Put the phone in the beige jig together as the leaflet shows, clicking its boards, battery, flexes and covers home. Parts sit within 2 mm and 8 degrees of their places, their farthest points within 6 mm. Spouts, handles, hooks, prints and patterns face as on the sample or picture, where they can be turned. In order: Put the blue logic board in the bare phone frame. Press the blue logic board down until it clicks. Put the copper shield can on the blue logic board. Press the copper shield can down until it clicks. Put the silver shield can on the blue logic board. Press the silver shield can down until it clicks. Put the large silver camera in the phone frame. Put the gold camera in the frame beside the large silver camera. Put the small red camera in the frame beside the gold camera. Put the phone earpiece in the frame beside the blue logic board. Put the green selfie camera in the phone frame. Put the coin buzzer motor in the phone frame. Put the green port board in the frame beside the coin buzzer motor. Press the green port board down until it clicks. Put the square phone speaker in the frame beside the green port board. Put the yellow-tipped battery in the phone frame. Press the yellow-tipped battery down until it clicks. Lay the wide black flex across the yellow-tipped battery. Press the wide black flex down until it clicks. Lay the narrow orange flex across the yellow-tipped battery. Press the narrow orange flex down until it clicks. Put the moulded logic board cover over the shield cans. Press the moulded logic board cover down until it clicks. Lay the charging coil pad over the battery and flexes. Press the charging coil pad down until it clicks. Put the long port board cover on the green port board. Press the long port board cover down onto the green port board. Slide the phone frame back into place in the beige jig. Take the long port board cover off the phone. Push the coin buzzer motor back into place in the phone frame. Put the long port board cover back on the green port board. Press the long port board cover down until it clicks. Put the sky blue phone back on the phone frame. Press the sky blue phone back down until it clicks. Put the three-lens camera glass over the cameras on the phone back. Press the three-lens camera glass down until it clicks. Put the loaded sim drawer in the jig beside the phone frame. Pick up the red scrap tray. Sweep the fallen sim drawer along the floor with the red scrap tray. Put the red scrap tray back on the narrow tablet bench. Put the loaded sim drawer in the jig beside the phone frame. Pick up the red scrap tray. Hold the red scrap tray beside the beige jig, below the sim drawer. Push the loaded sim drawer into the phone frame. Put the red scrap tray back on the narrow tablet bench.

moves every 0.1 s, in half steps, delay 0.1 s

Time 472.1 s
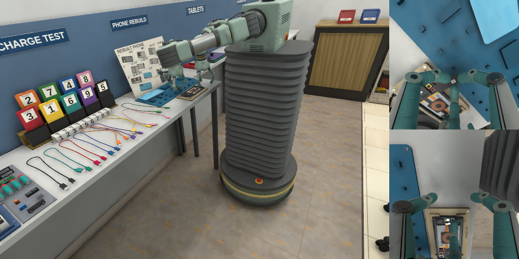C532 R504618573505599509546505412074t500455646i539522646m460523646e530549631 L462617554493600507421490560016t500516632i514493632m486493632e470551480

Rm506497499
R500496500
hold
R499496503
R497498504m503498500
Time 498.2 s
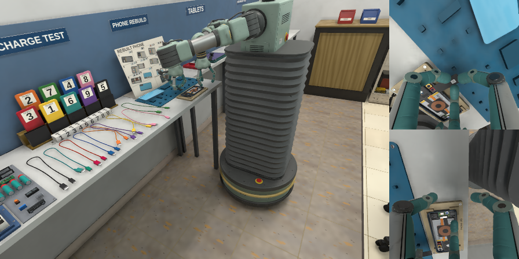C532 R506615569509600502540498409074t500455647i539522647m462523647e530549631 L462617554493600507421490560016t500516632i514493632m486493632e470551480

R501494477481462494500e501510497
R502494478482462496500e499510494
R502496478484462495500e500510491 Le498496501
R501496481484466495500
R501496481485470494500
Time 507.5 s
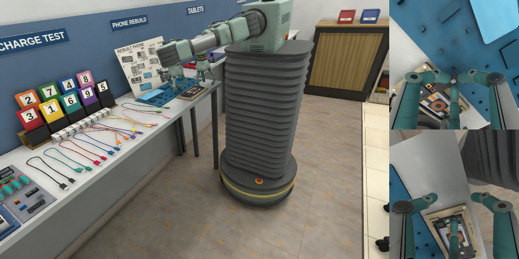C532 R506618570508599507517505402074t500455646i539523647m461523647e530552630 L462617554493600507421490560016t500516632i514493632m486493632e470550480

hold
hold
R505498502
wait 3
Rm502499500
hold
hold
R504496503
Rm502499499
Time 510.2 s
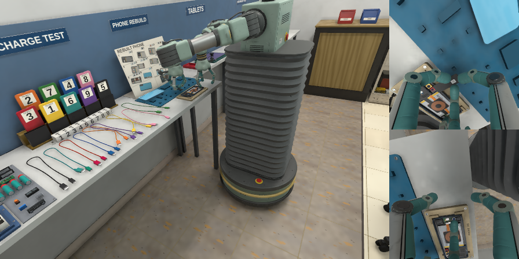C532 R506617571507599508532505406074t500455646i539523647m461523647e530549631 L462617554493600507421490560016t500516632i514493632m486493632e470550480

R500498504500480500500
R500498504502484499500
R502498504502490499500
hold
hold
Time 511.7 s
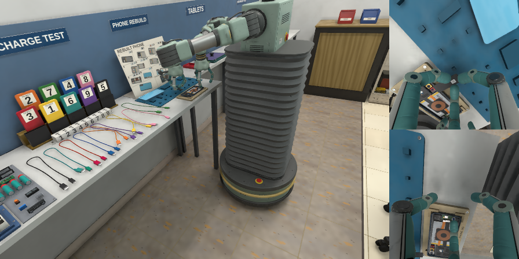C532 R503617573503600509563505423074t500455646i539523647m461522646e529545630 L462617554493600507421490560016t500516632i514493632m486493632e470550480

R504500503m506498500
hold
hold
Rt500496500i503502499m502500499
Ri503502500
Rm501500499
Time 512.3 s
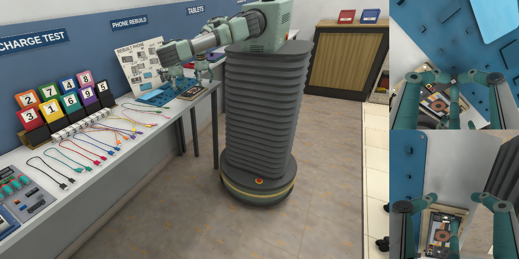C532 R503618573504599510565505424075t500455646i540523647m461523647e529545630 L462617554493600507421490560016t500516632i514493632m486493632e470550480

Rm501500500
Rm501500500
Rm501500500
R502496499m501500500
R502494499498502501500m500501500
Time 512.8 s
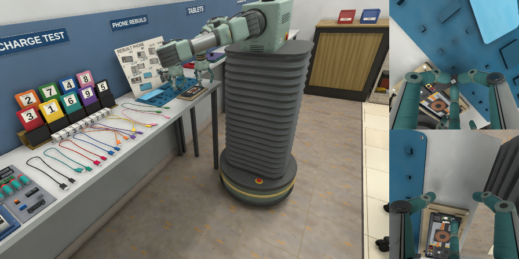C532 R503618573504599510565505424080t500452646i542524647m460524646e529545630 L462617554493600507421490560016t500516632i514493632m486493632e470550480

R504490500498508501500m499500500
R508486498500518500500m498500500
R508486498501518502500
R506490499501512502500
hold
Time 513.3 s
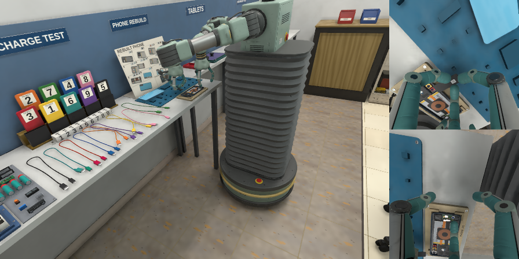C532 R504616573504599510558505419080t500452646i542524647m459524646e529545630 L462617554493600507421490560016t500516632i514493632m486493632e470550480

R503496501
hold
hold
R502496492495502498500t500505500i494496499m506496500
R502496483489502497500t500522496i473484493m527485493
R501494472484504495500t500509499i490494498m510494498
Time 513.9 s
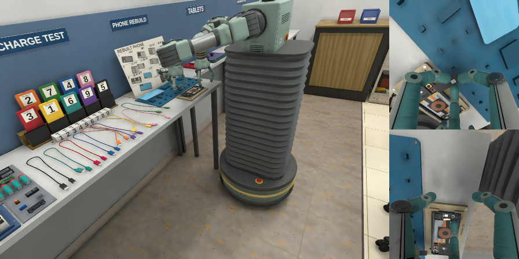C532 R504615572504600509556505418079t500452646i541524647m460523646e529545630 L462617554493600507421490560016t500516632i514493632m486493632e470550480

R500494466481506494500t500496501i505503501m495503501
R500494459477508495500
R501494456476508493500m490506502
R501494456476508493500
R500494459477506495500
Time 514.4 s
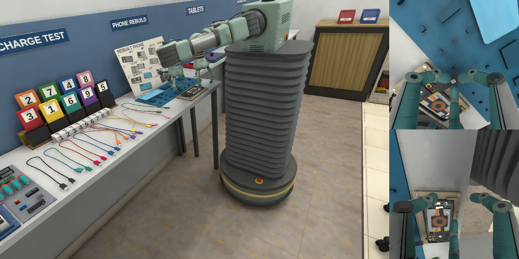C532 R504614562510599491552487415072t500455647i538522647m462522646e530551630 L462617554493600507421490560016t500516632i514493632m486493632e470550480

R501494468479506495500e507536496
R502494474485504497500e507530496
R501502486492504498500
R502508495
hold
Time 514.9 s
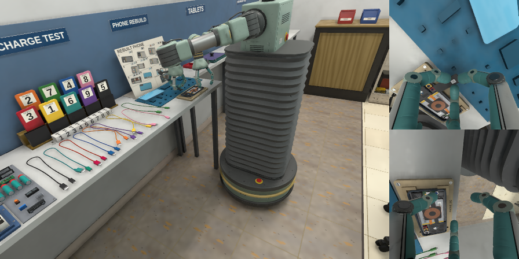C532 R503614555513597478547475416073t500455647i539522647m462522646e531558629 L462617554493600507421490560016t500516632i514493632m486493632e470550480

hold
R503498501
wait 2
R503500501
R503502501
hold
R504502500
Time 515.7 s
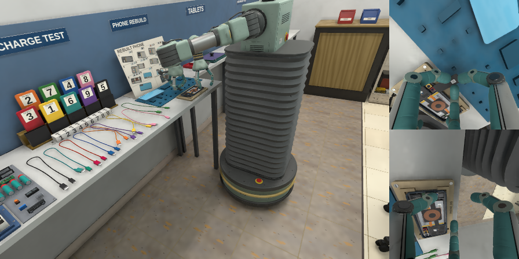C532 R503616555513597478547475416073t500455647i539522647m462522646e532559629 L462617554493600507421490560016t500516632i514493632m486493632e470550480

hold
R504500498
R504498498
R505498497
R505498497
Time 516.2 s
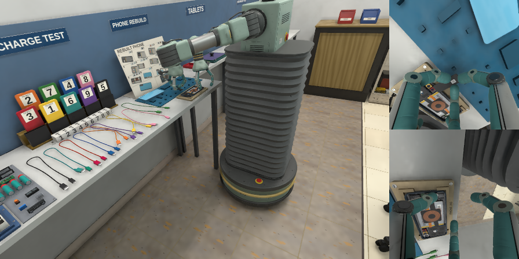C532 R503616555513597478547475416074t500455647i539522647m462522646e532559629 L462617554493600507421490560016t500516632i514493632m486493632e470550480

R505498497
R505498497
hold
R504498498t500500499
hold
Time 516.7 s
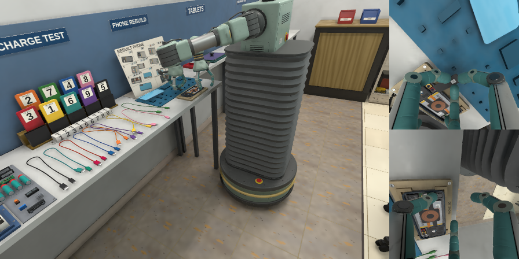C532 R504616554513597478547475416074t500455647i539522647m462522646e532559628 L462617554493600507421490560016t500516632i514493632m486493632e470550480

hold
hold
Rt500500501
R504496498
R505496497
hold
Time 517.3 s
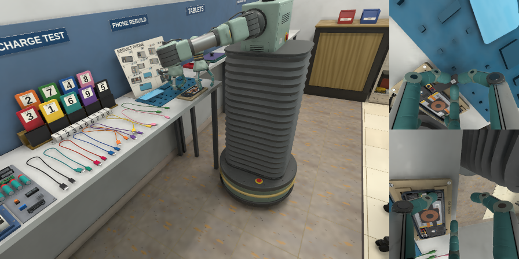C532 R504616554513597478547475416074t500455647i539522647m462522646e532560628 L462617554493600507421490560016t500516632i514493632m486493632e470550480

R505498497
hold
hold
hold
hold
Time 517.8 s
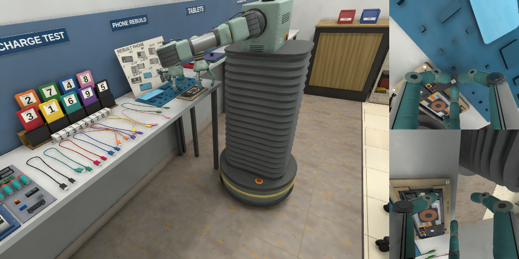C532 R504616554512597478547475416074t500455647i539522647m462522646e531559628 L462617554493600507421490560016t500516632i514493632m486493632e470550480

hold
Rt500500499
hold
R504496498
R504496498
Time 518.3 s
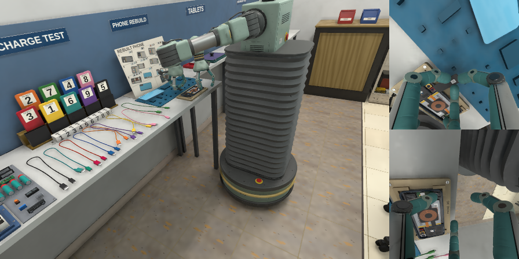C532 R504616554513597478547475416074t500455646i539522647m462522646e531560628 L462617554493600507421490560016t500516632i514493632m486493632e470550480

R505496497
Rt500500501
R504498498
R504500498
hold
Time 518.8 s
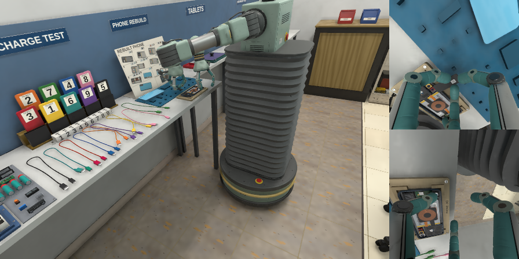C532 R505616553513597478547475416074t500455647i539522647m462522646e531560628 L462617554493600507421490560016t500516632i514493632m486493632e470550480

hold
hold
hold
hold
R503494501
R503490501
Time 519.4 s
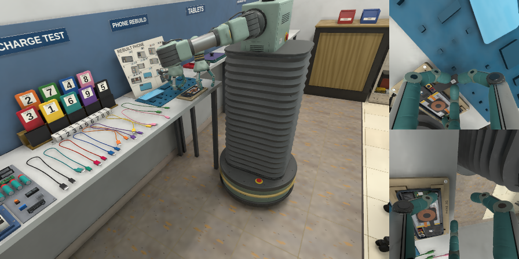C532 R505616553513597478547475416074t500455647i539522647m462522646e531560627 L462617554493600507421490560016t500516632i514493632m486493632e470550480

R503486501
R502486504
R502488508498498501500
R503490514498494501500
R504490520500492500500
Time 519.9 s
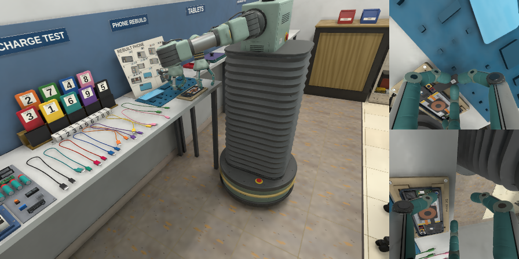C532 R505615553513597478547475416074t500455647i539522647m462522646e531559628 L462617554493600507421490560016t500516632i514493632m486493632e470550480

R505490522500492500500
R505492522500492500500
R504492520500494500500
R502494512500496500500
R503496505
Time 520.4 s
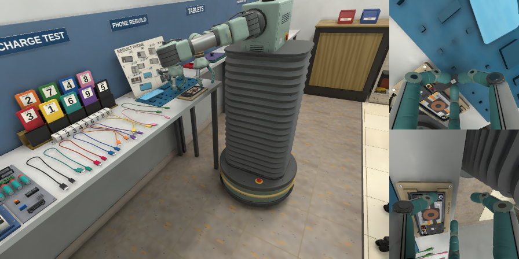C532 R505613558514597478553474419074t500455647i539522647m462522646e532557632 L462617554493600507421490560016t500516632i514493632m486493632e470550480

hold
hold
R503492501t500492500i507504500m492504500
R503486501t500484500i515508500m485508500
R504488500501496502500t500477500i521512500m479512500
R508494498501494502500t500474500i523513500m477513500
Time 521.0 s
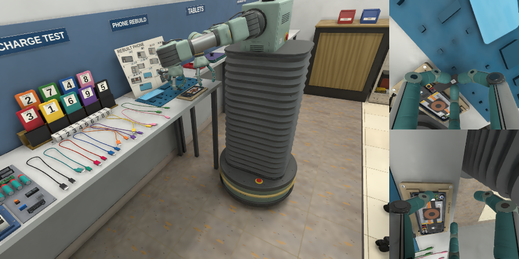C532 R505611559514597479553474419095t500444647i548527647m452527647e532556632 L462617554493600507421490560016t500516632i514493632m486493632e470550480

R511500496502490504500t500482499
R513500495504488503500t500491499
R515502494505484504500
R514502492505482504500
R516502491504482507500
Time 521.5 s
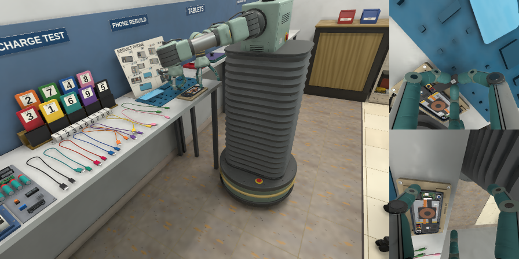C532 R507612558514597482561478424140t500422647i568539647m432539647e531554631 L462617554493600507421490560016t500516632i514493632m486493632e470550480

R517502493506480506500
R518504492506480506500
R518504492506478506500
R519504489507478508500
R520502491507478508500
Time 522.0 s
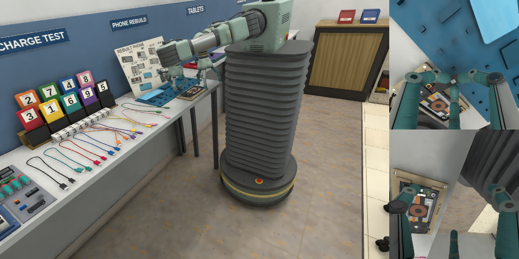C532 R511613556511599489574484435140t500422646i568539647m432539647e530552628 L462617554493600507421490560016t500516632i514493632m486493632e470550480

R518502492506478506500
R518502492506480506500
R518504490504480507500
R517504493504482507500
R515502494505484504500
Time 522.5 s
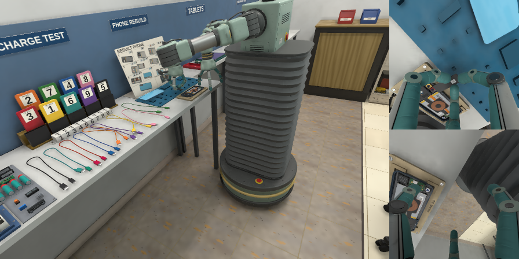C532 R514615554507600494585491448140t500422646i568539647m432539647e528549625 L462617554493600507421490560016t500516632i514493632m486493632e470550480

R513500495505486504500
R511500496504488503500
R510500497502490504500
hold
R504500500
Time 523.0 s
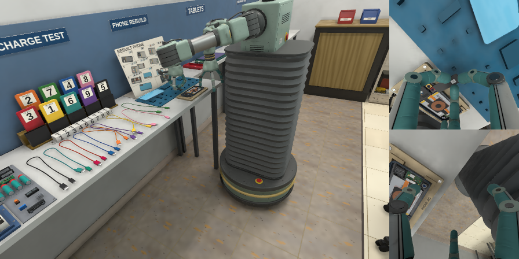C532 R516615553505600498590495456140t500422646i568539647m432539647e527548622 L462617554493600507421490560016t500516632i514493632m486493632e470550480

R504506500
R504512500
R503510501
hold
hold
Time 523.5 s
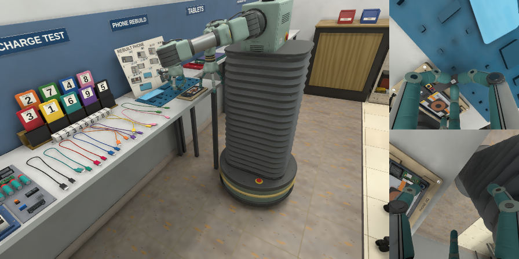C532 R517617553504600498590495457140t500422646i568539647m432539647e527549622 L462617554493600507421490560016t500516632i514493632m486493632e470550480

hold
R501500502
R500502504
hold
R502502504
hold
R501500502
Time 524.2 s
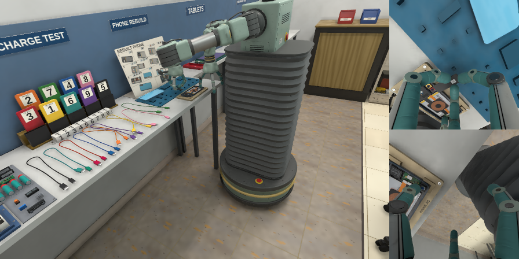C532 R516618553504600498590495457140t500422646i568539647m432539647e527550623 L462617554493600507421490560016t500516632i514493632m486493632e470550480

hold
R501498502
R501498502
hold
R501498502
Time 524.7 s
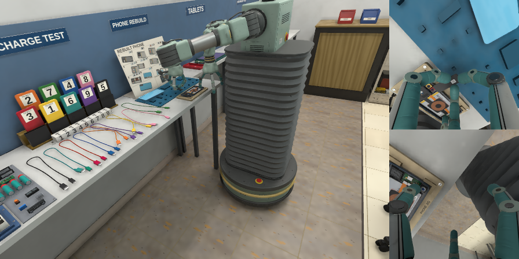C532 R516619554504600498590495457140t500422646i568539647m432539647e527550623 L462617554493600507421490560016t500516632i514493632m486493632e470550480

hold
hold
hold
hold
R501498502
hold
hold
hold
hold
R501498502t500499500
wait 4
R501498502
R501496502
Rt500498499
R503494501t500497499
R503492501
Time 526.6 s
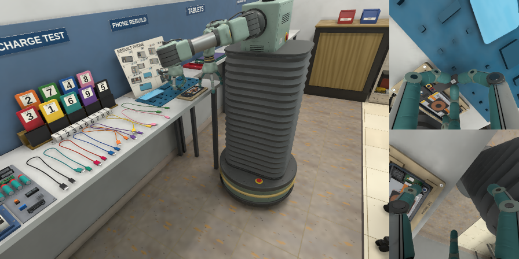C532 R515618554504600498590495457139t500423647i568539647m432539647e527549623 L462617554493600507421490560016t500516632i514493632m486493632e470550480

R503492501
R502492499t500496499
R502492499
hold
hold
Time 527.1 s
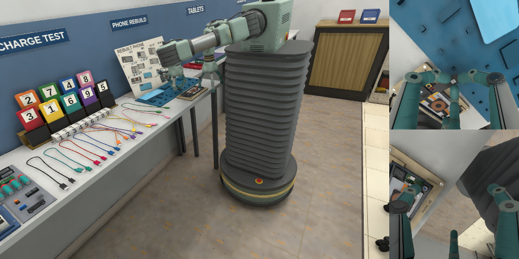C532 R515617554504600498590495457140t500423647i568539647m432539647e527549623 L462617554493600507421490560016t500516632i514493632m486493632e470550480

R501496502
hold
hold
Rt500495498
L504498503
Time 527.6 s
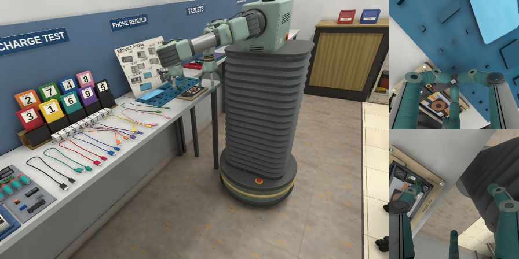C532 R515617554504600498590495457140t500423647i568539647m432539647e527548623 L462617554493600507421490560016t500516632i514493632m486493632e470550480

L517498514
L533500527500498500500
L548500538
L553500542499498498500
L554500544
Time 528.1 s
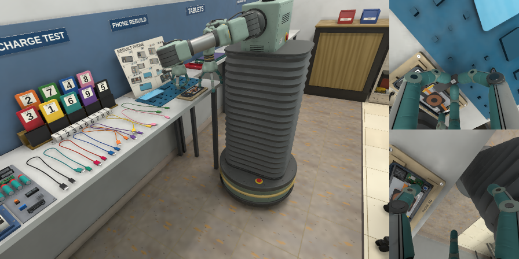C532 R515617554505600498590495457140t500423647i568539647m432539647e527548623 L468618559493600507420490560016t500516632i514493632m486493632e469552484

Rt500495498 L553502546
L553504546
Rt500494498 L550504546
L539510533
L525516521
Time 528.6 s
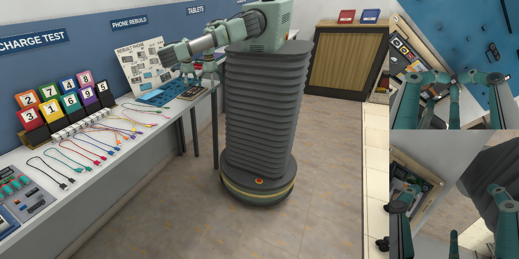C532 R515617554505600498590495457140t500423646i568539647m432539647e527548623 L479619569494600507420491559016t500516632i514493632m486493632e467555496

L512514509500498500500
hold
Rt500494499
hold
hold
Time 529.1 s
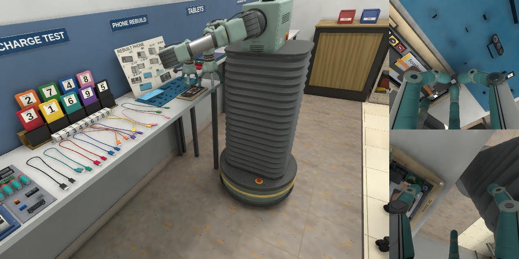C532 R515617554505600498590495457140t500422647i568539647m432539647e527548623 L481621571494600507419491559016t500516632i514493632m486493632e468557500

hold
L504498498
L505498497
Rt500494497 L507500496
L510500497
L511498496499500498500
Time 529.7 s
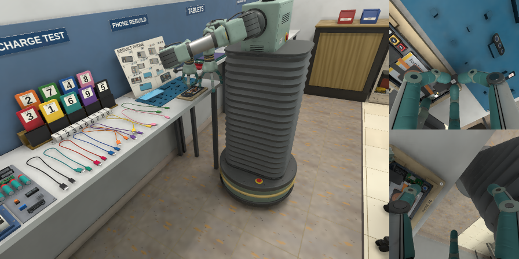C532 R515617554505600498590495457140t500422647i568539647m432539647e527548623 L481622571494600507419491559016t500516632i514493632m486493632e468558499

L512498493
L512498493
L512498493
L511496496
Rt500494498 L511496496
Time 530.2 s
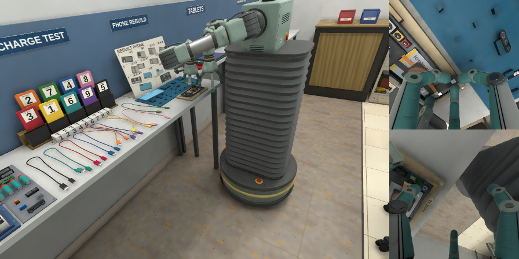C532 R515617554505600498590495457140t500422646i568539647m432539647e527548623 L484622569495600506419492559016t500516632i514493632m486493632e468558499

hold
L505498497
L504498498
hold
hold
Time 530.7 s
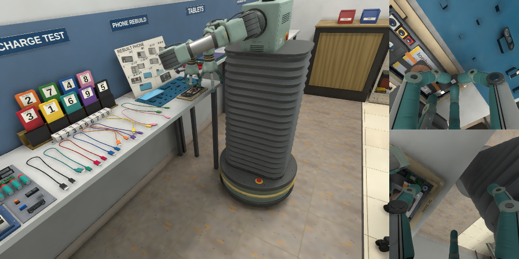C532 R515617554505600498590495457140t500422646i568539647m432539647e527548623 L485622569495600506419492559016t500516632i514493632m486493632e468558498

hold
R503498501
L503496501499500498500
R504498498
R505498497 L503496501499500498500
R507498496 L503496501499500498500
R510496497t500495499
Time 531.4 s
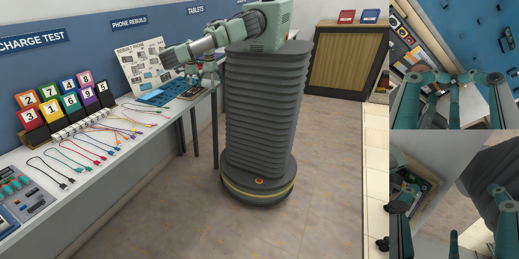C532 R516617553504600498590495457142t500420646i568539647m432539647e527549623 L485622568496600506419493559016t500516632i514493632m486493632e468558498

R512496498 L503496501497500499500
R515494499t500498500 L504498500496500497500
R516492500t500502501 L507496501498498496500
R516490500t500505501 L507496501498496496500
R514490501t500505501 L507492501
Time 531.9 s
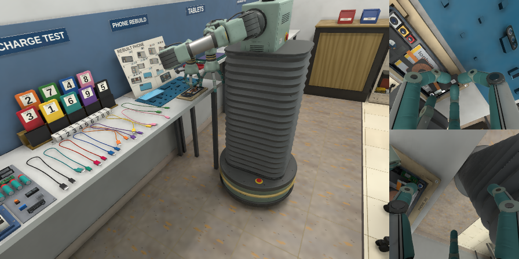C532 R518616553504600498590495457142t500417645i568539647m432539647e527548623 L486622568498600504419496558016t500516632i514493632m486493632e468558499

R514490501 L506492503498500496500
R514490504 L505490504
R514490504 L504490503498500496500
R509492504 L503490501
R508494502 L502492499
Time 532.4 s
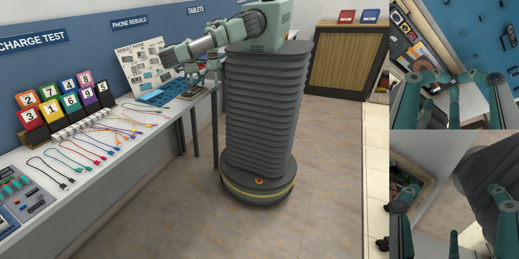C532 R520614553504600498590495457141t500422646i568539647m432539647e527548623 L486620569500600503418498558016t500516632i514493632m486493632e467557500

L501492497
R505498502
hold
hold
hold
L502496499
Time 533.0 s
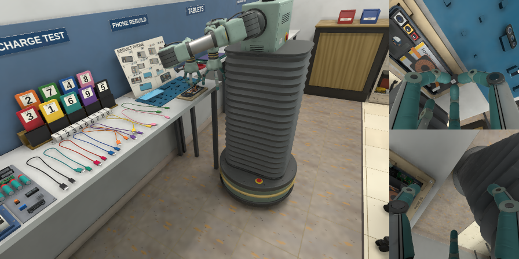C532 R521614554504600498590495457141t500422646i568539647m432539647e527547624 L486619568501600503418499558016t500516632i514493632m486493632e467557500

hold
L501494497
L499494498
L498492496
hold
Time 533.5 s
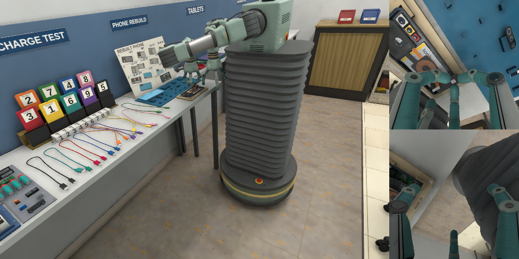C532 R521614554504600498590495457141t500422646i568539647m432539647e527547624 L486619568501600503418499558016t500516632i514493632m486493632e467556499

L501494497
L501494497
hold
hold
hold
